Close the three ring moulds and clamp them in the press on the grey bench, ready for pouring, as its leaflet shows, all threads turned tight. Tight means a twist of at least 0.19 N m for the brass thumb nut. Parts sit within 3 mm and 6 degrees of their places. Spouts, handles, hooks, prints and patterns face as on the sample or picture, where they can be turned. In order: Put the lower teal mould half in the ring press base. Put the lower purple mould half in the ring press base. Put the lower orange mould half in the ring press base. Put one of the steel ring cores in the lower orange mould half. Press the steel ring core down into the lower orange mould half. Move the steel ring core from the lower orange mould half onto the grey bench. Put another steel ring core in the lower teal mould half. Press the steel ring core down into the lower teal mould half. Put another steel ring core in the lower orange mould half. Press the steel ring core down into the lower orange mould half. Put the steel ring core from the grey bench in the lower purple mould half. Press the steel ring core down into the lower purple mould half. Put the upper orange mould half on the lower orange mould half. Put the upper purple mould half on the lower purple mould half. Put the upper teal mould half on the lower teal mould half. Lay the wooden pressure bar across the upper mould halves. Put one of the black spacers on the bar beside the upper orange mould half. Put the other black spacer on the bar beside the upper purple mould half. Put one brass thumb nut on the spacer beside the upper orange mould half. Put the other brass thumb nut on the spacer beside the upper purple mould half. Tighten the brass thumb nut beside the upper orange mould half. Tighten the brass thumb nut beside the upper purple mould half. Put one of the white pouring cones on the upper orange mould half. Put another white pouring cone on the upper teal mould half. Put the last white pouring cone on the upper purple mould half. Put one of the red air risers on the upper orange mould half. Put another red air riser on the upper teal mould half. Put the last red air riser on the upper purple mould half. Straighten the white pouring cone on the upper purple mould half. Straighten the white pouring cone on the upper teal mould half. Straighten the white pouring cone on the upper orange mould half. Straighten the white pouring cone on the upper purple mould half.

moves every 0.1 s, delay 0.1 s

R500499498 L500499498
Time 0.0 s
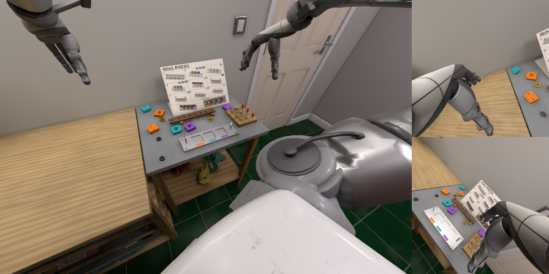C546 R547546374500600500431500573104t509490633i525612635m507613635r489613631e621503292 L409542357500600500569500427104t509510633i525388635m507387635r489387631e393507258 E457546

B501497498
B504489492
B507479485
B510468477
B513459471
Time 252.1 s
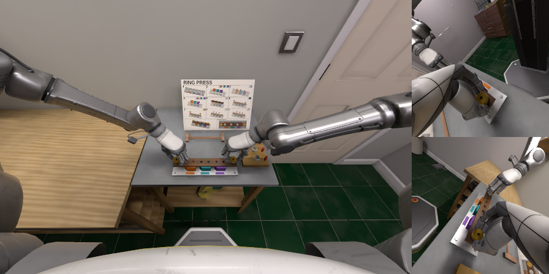C551 R533633329500600500400500503025t515529634i527570635m507569635r489547560e631540305 L470633328500600500409500541035t514475634i526424635m507424635r489456571e388527314 E500550

R500500500500473499500t499496500i499504500m500508499r500499505e480487518 L500500500500539500500
R499499499500467499500t500498500m500504500r500499506 L500500500500547501500
R498499497500464500500r500499506 L500500499501551501500
R499498497500462500500r500499505 L501499499501553501500
R499498498499463500500t500502500m500499500r500498505 L501499498500551501500m500501500
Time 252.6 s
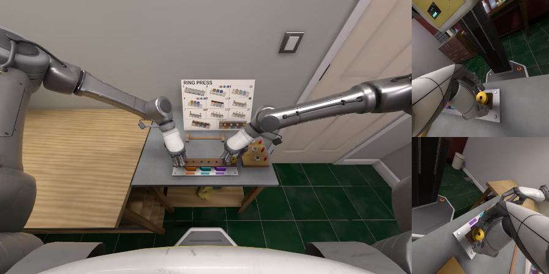C551 R533633329500600501410501456036t514525634i526576635m507577635r489545567e623538312 L470633328501600501457500591035t514475634i526424635m507424635r489456571e403529323 E500550

R499499498499476500500t501505500i500497501m500496500 L500499499500534501500t501497500i500504500m500505500
Rm500495500 L500499499500514501500
Rt501504500i500496500m500495500 Lt501496500i500504500m500505500
R499499499500500499500t500499500i500494500m500495500 Lt500497500i500504500m500505500
Ri500494500m500495500 Lt500497500i500504500m500505500
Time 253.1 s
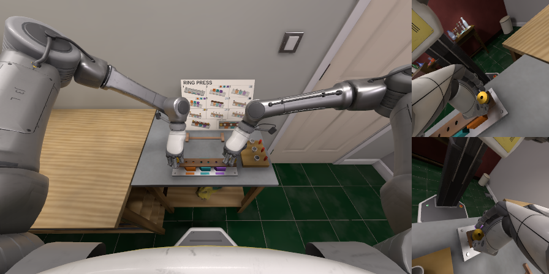C551 R533633328499600500431500428028t515528634i526573636m507572635r489543571e618542316 L470633327501600500507500600028t515472634i526428635m507428635r489456571e415529328 E500550

R499499499500502500500i500495500m500495500 L499499499500501500500t500502500i500504500m500505500
R500499499500510500500i500499500m500495500e505495496 L499499499500510500500i500504500m500505500
R500499499500520500500t501515496i499492497m500494497r500500499 L500499499500521500500i500505500m500500499
R501499500501526500500t503532489i497485494m499487493r500500497 L500500500500526501500t500494499i499502499m500503498e526496506
R501500500501527500500t506545479i496478490m499479488 L500500500500527501500t502476493i498510496m500511495r500500498
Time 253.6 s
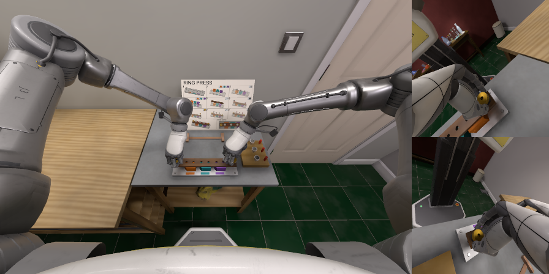C551 R533633328500600500421500439024t515528634i526567636m507568636r489543571e620540315 L470633327501600500522500598025t515474634i526432636m507434636r489456571e419529330 E500550

R500499500500527500500t505542481r500500497e510487490 L499499500501526500500t504461485i497519493m499518492r500500497
R500499501500527500500t505541481i497479491m498476488r500500497 L499499500501526500500t505457481i497523491m499520490r500500497
R500499501501528500500t505540481i497479492r500500497 L498499500500527501500t505458481i497524491m499520490r500500497
R499498501501527501500t503533486i497484494m498479490 L498499500500526501500t504466486i497519493m500516492
R498498500500518501500t501512497i497494498m503492497r500500501 L497499502501517500500t501487496i498507498m499504498r500499500
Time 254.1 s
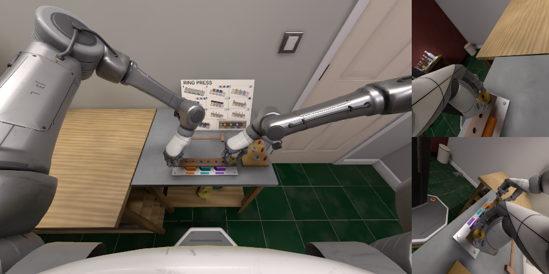C551 R533633329501600500401501484017t516533633i528565634m503568635r489543566e625534310 L470633327501600500566500575018t516468633i527432635m507438634r489456568e430526332 E500550

Rt500499500i498501500m505502500r500500502 L496499503501507500500t500502500i499500500m499497501r500500502
R498499501501503500500i498502500 Lt499503501i499500500m499496501
Rt500499500i499502500m502501500 Lt499503500
R499499501501502500500i499502500 L497499502501501500500t500502500i500499500m500497500
R498499501500500500500t500498500i499504500m502502500 L498500502500500500500t500503500i500498500m501496500
